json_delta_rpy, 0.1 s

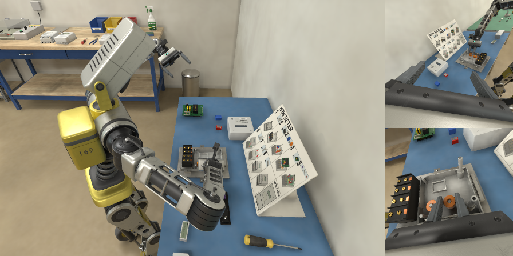R 410 -159 926, 39 66 -64, 86 -51 -1, 29. L 483 270 1208, 24 -90 -36, -90 -8 -42, 110. Base. Camera -18 -762 1737, 38 67 -64, 87 -49 0

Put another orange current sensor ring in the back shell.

{"right": {"position": {"x": 0.1, "y": 0.2, "z": -1.3}, "grip": 0.00}}
